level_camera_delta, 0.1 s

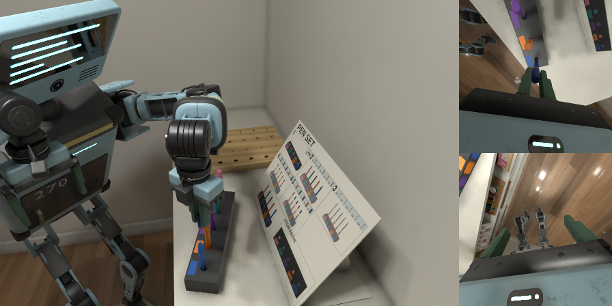R -386 425 487, 0 100 0, -62 0 -79, 110. L -84 491 496, 0 100 1, 80 0 -60, 16. Base. Camera 1489, -2 54 84, 100 4 0

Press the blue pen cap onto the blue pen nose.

R500500500 L496512483499500500484 B500500500
